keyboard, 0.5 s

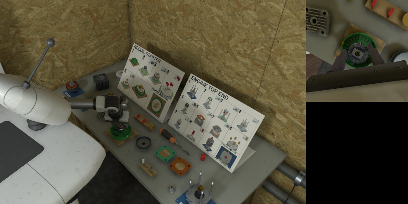R -169 990 1000, 5 93 37, 99 0 -14, 55. Base. Camera 1886, 0 64 77, 100 0 0

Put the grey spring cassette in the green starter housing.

> f28 s1 x10
